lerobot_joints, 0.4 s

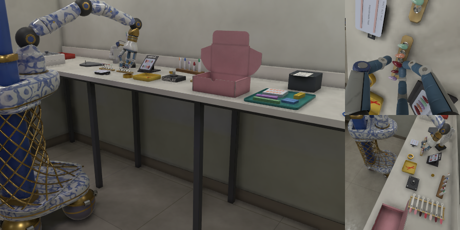R joints 38 58 -7 57 5 84 -6, 465 -354 840, -23 19 -95, 76 -58 -30, 19, tips 0 -35 146, 8 4 147, -7 4 147. Torso joints 469. Base. Camera -1387 -1100 1153, 92 23 -30, 24 -97 -1
{"j1.pos": 37.9, "j2.pos": 57.8, "j3.pos": -6.6, "j4.pos": 56.6, "j5.pos": 4.8, "j6.pos": 83.6, "j7.pos": -6.2, "grip.pos": 13, "thumb_x.pos": 0.0, "thumb_y.pos": -35.4, "thumb_z.pos": 146.4, "index_x.pos": 7.6, "index_y.pos": 4.3, "index_z.pos": 147.0, "middle_x.pos": -7.4, "middle_y.pos": 4.1, "middle_z.pos": 147.1, "t1.pos": 468.7, "forward.pos": 0.0, "left.pos": 0.0, "turn_left.pos": 0.0}

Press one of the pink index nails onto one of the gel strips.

{"j1.pos": 37.9, "j2.pos": 57.6, "j3.pos": -6.6, "j4.pos": 57.1, "j5.pos": 4.9, "j6.pos": 83.1, "j7.pos": -6.0, "grip.pos": 13, "thumb_x.pos": 0.0, "thumb_y.pos": -34.4, "thumb_z.pos": 147.4, "index_x.pos": 6.6, "index_y.pos": 4.4, "index_z.pos": 146.6, "middle_x.pos": -6.7, "middle_y.pos": 3.9, "middle_z.pos": 146.9, "t1.pos": 468.7, "forward.pos": 0.0, "left.pos": 0.0, "turn_left.pos": 0.0}
